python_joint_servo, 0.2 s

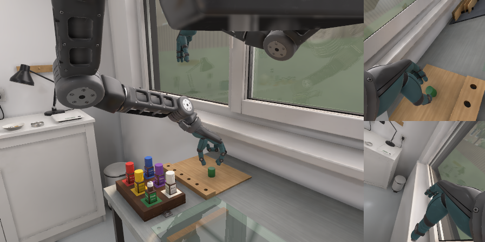R joints 58 8 -43 79 20 -90 39, 672 -45 421, 0 0 -100, 100 1 0, 96, tips 15 -12 123, 21 106 124, 4 106 125, -13 107 122. L joints 41 18 -81 76 76 -46 -54, 395 -59 65, 0 0 -100, 16 99 0, 37, tips 15 -21 124, 24 -72 125, 6 -73 125, -10 -40 66. Torso joints 492. Camera -325 234 432, 93 -25 -27, -26 -96 -3
right.servo_j([1.013, 0.144, -0.746, 1.381, 0.354, -1.566, 0.677])
right.gripper.move(0.096)
right.move_thumb(0.015, -0.012, 0.123)
right.move_index(0.021, 0.106, 0.124)
right.move_middle(0.004, 0.106, 0.125)
right.move_ring(-0.013, 0.107, 0.122)
left.servo_j([0.709, 0.314, -1.417, 1.327, 1.334, -0.803, -0.951])
left.gripper.move(0.037)
left.move_thumb(0.015, -0.021, 0.124)
left.move_index(0.024, -0.072, 0.125)
left.move_middle(0.006, -0.073, 0.125)
left.move_ring(-0.010, -0.040, 0.066)
torso.move(0.492)

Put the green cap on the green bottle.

left.servo_j([0.683, 0.281, -1.413, 1.245, 1.354, -0.779, -1.020])
left.move_thumb(0.016, -0.020, 0.124)
